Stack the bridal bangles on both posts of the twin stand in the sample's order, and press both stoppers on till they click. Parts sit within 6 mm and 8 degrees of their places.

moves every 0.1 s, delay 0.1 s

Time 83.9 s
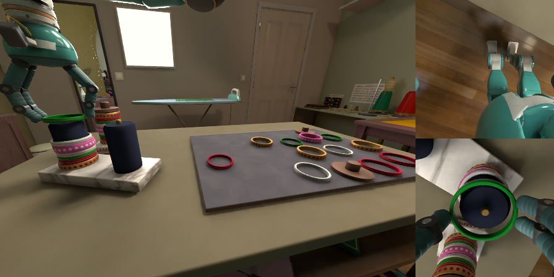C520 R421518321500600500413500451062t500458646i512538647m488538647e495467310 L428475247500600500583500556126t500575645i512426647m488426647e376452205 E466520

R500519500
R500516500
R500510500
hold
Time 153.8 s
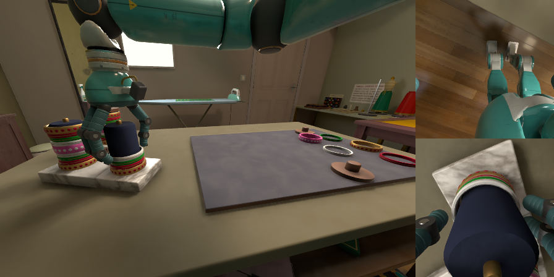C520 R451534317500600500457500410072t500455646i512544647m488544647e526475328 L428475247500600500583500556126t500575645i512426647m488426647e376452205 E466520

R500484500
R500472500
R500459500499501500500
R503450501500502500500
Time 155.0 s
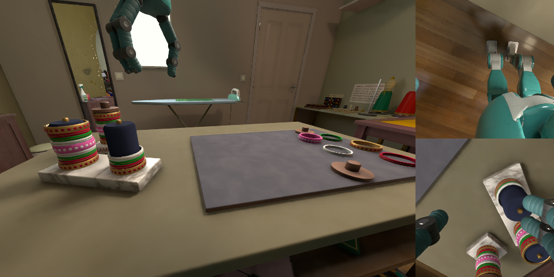C520 R475493325500600500447500415072t500455646i512544647m488544647e552452329 L428475247500600500583500556126t500575645i512426647m488426647e376452205 E466520

R551506519500504499500
R551509518500503499500
R550511518500503500500
R549513518500504500500
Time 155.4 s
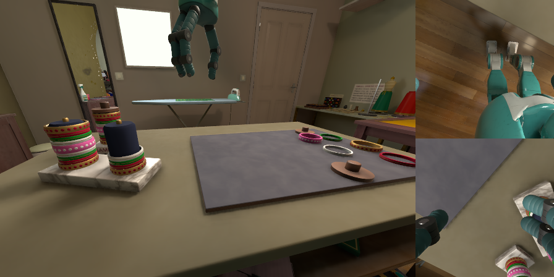C520 R497496333500600500442500418072t500455646i512544647m488544647e574453326 L428475247500600500583500556126t500575645i512426647m488426647e376452205 E466520

R548516518500504499500
R548517518500504499500
R548517517500504500500
R548518517500504500500
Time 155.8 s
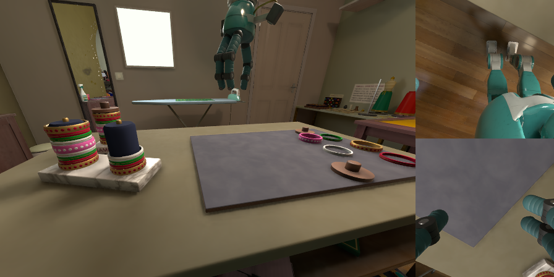C520 R518503341500600500437500422072t500455646i512544647m488544647e592453317 L428475247500600500583500556126t500575645i512426647m488426647e376452205 E466520

R547519517501504500500
R546520518501504500500
R547521518500504500500
R547521518500504499500
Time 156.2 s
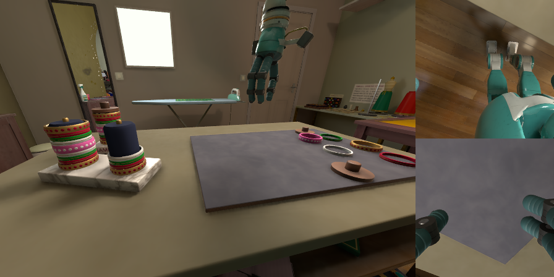C520 R539512349500600500433500426072t500455646i512544647m488544647e604450307 L428475247500600500583500556126t500575645i512426647m488426647e376452205 E466520

R546521518501504499500
R546522518501504500500
R546522517501504500500
R546522517501504500500
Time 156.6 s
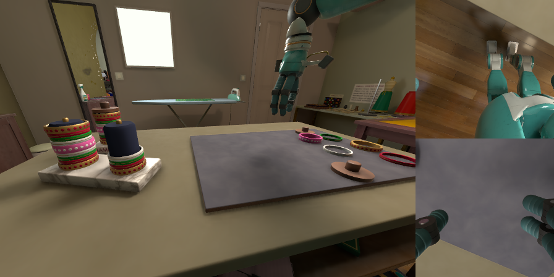C520 R559521356500600500429500430072t500455646i512544647m488544647e609448301 L428475247500600500583500556126t500575645i512426647m488426647e376452205 E466520

R546522517500504500500
R546523517500504500500
R546522517501504499500
R540518515501504499500
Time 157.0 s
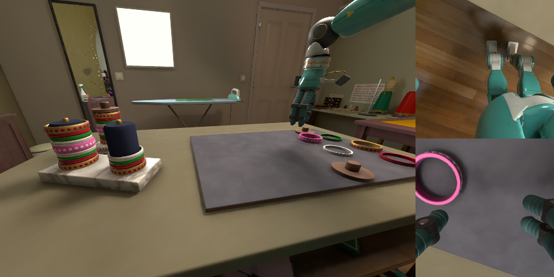C520 R579531363500600499425499434072t500455646i512544647m488544647e610448299 L428475247500600500583500556126t500575645i512426647m488426647e376452205 E466520

R529513511
R517508507500502500500
R507503503
hold
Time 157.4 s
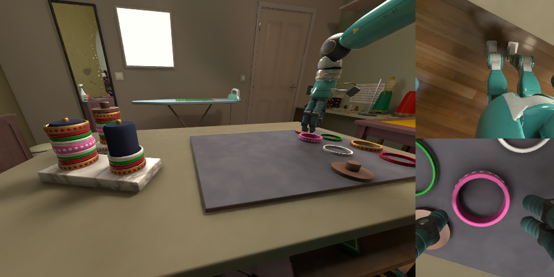C520 R590536367500600499422500437072t500455646i512544647m488544647e610449300 L428475247500600500583500556126t500575645i512426647m488426647e376452205 E466520

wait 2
R500500500
R500504501
R500511501
R500516501
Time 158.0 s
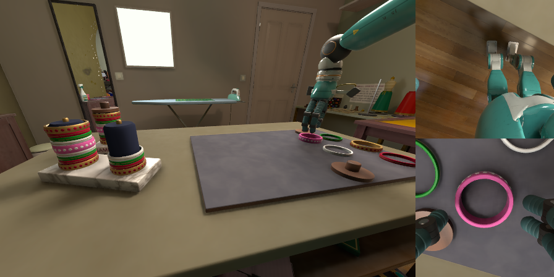C520 R590538368500600500422500437072t500455646i512544647m488544647e610450301 L428475247500600500583500556126t500575645i512426647m488426647e376452205 E466520

R500518501
R500516501
R500512500
R500508500
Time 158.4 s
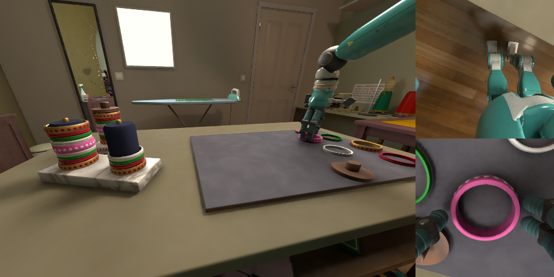C520 R590544368500600500422500437072t500455646i512544647m488544647e609453303 L428475247500600500583500556126t500575645i512426647m488426647e376452205 E466520

hold
hold
hold
Rt500505500i500495500m500495500
hold
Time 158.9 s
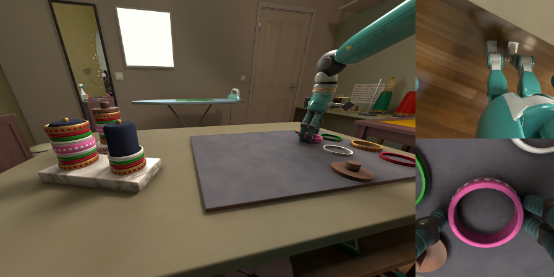C520 R590546368500600500422500437071t500456646i512544647m488543647e609453303 L428475247500600500583500556126t500575645i512426647m488426647e376452205 E466520

Rt500505500
Rt500500499i500495500m500495500
Rt500503500i500498500m500498500
Rt500505500i500497500m500497500
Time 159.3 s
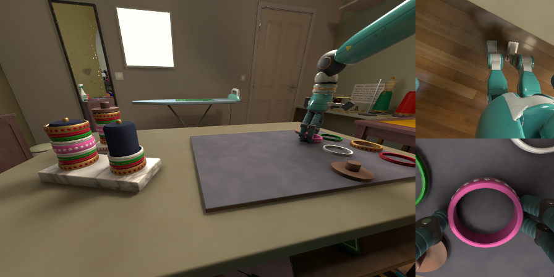C520 R590546368500600500422500437065t500457645i512540647m488539647e609453303 L428475247500600500583500556126t500575645i512426647m488426647e376452205 E466520

R498496499t500506500
R494488498t500506499
R483481493i500497499m500497499
R468478487500499500500
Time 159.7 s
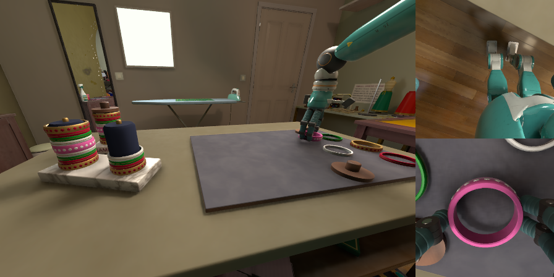C520 R587541367500600500422500437064t500459645i512540647m488540647e609451302 L428475247500600500583500556126t500575645i512426647m488426647e376452205 E466520

R457478483500498500500i500496499m500496499
R451480482
R450482482499498500500
R450484481499498500500
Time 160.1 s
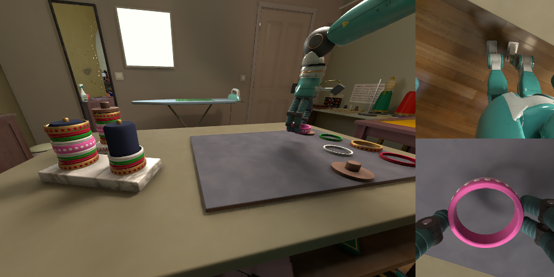C520 R567532359501600500424501435064t500459645i512540646m488540646e609449301 L428475247500600500583500556126t500575645i512426647m488426647e376452205 E466520

R449485481499498501500
R449485481499498501500
R449486481499498500500e486507517
R450487481500498500500e482506519
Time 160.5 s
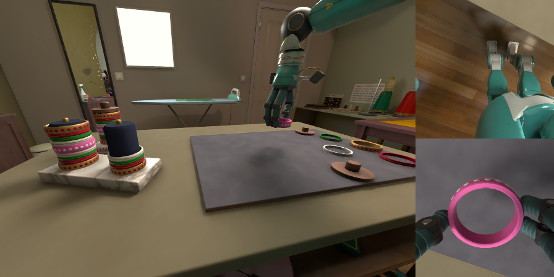C520 R545526351500600500426500433064t500459645i512540646m488540646e605452307 L428475247500600500583500556126t500575645i512426647m488426647e376452205 E466520

R449487481500498500500
R449489480499498500500
R449488481499498500500
R449488481499498500500
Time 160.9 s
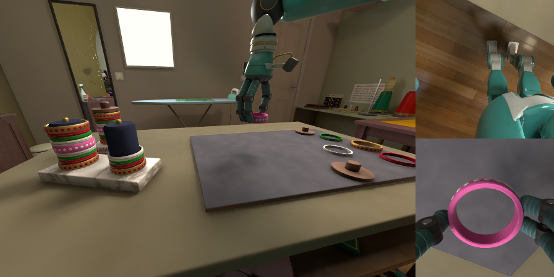C520 R523520343501600500428501431064t500459645i512540646m488540646e594456317 L428475247500600500583500556126t500575645i512426647m488426647e376452205 E466520

R449489481499498501500
R448490481500498501500
R448490481500498500500e454503519
R448490481499498500500
